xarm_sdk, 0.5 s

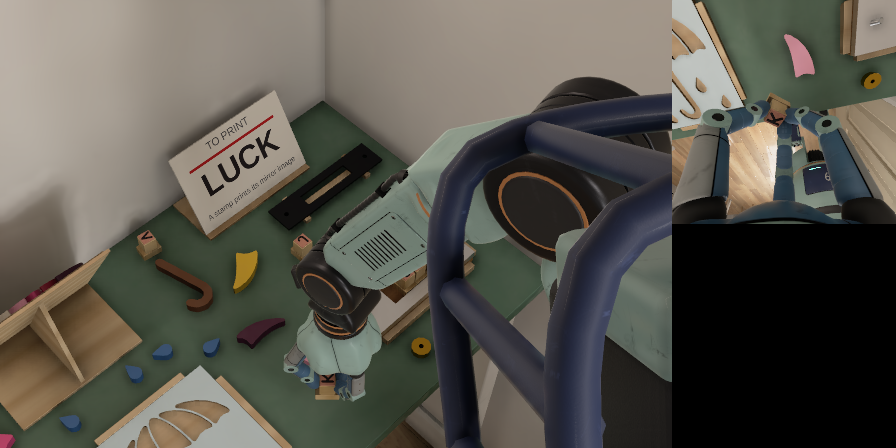R 361 80 96, 2 1 -100, -65 -76 -2, 12, tips 0 -26 147, 6 4 146, -6 4 146. Camera -45 441 1152, 45 -39 -80, -65 -76 1
arm.set_servo_cartesian([361.0, 80.0, 96.4, -178.9, -0.5, -40.6])
arm.set_gripper_position(70)
arm.move_thumb(0.0, -26.3, 146.8)
arm.move_index(6.3, 4.3, 146.0)
arm.move_middle(-6.2, 4.2, 146.0)

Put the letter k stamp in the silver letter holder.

arm.set_servo_cartesian([390.6, 24.0, 116.0, -179.9, -12.8, 3.3])
arm.set_gripper_position(0)
arm.move_thumb(0.0, -10.9, 140.5)
arm.move_index(-2.9, -5.7, 138.6)
arm.move_middle(2.9, -5.7, 138.7)
